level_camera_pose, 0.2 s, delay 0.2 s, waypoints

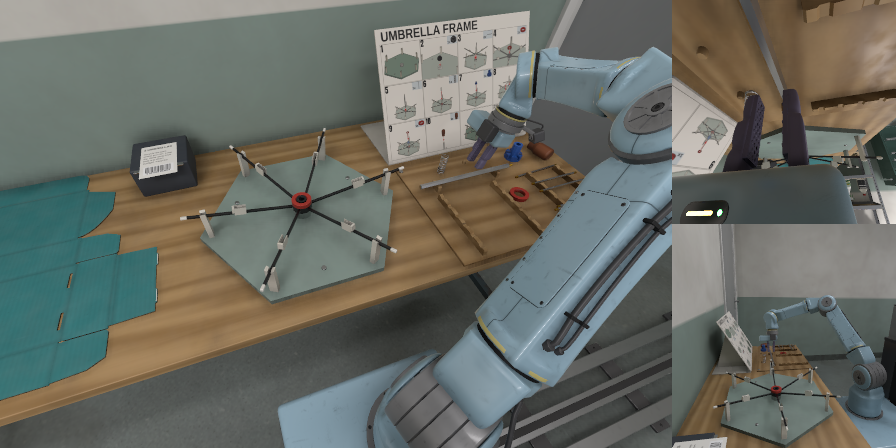R 322 453 587, -25 97 -8, 32 0 -95, 19. Base. Camera 1268, 0 75 66, 100 0 0
R580613397475597492532500405019 B500500500

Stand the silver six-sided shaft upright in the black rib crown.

R580615397476597492531500405019
